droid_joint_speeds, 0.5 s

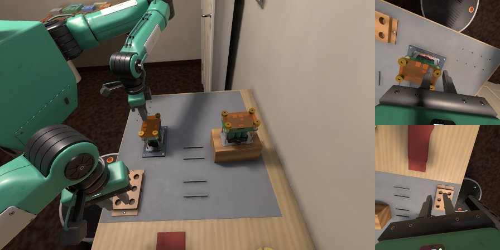R joints 100 50 -93 121 -83 90 126, 487 -199 174, 1 0 -100, -83 -56 -1, 28. L joints 99 41 -100 133 91 -82 -64, 400 131 118, 1 0 -100, -42 91 0, 27. Torso joints 575. Base. Camera 707 -286 592, -21 63 -75, 97 24 -7

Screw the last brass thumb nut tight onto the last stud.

[0.00, 0.00, 0.00, 0.00, 0.00, 0.00, 0.00, 0.75, 0.03, 0.01, -0.04, 0.00, 0.00, 0.04, 2.07, 0.76, 0.000, 0.000, 0.000, 0.000]
